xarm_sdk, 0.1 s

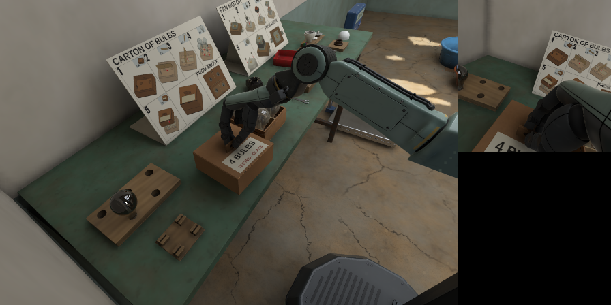R 540 47 119, 7 34 -94, 100 -4 6, 0, tips 20 48 148, 30 66 149, 8 65 149, -13 51 68. Camera 246 413 546, 46 -54 -71, -80 -60 -6
arm.set_servo_cartesian([540.3, 47.3, 119.0, 176.2, -20.1, 88.8])
arm.set_gripper_position(0)
arm.move_thumb(19.5, 47.8, 147.9)
arm.move_index(30.5, 65.6, 149.3)
arm.move_middle(8.1, 64.9, 149.2)
arm.move_ring(-13.4, 50.6, 68.2)

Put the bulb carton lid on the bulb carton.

arm.set_servo_cartesian([541.0, 46.6, 121.9, 176.2, -20.2, 88.8])
arm.move_thumb(22.0, 68.7, 139.3)
arm.move_index(28.7, 55.9, 145.2)
arm.move_middle(7.4, 55.4, 144.3)
arm.move_ring(-13.4, 50.6, 68.0)
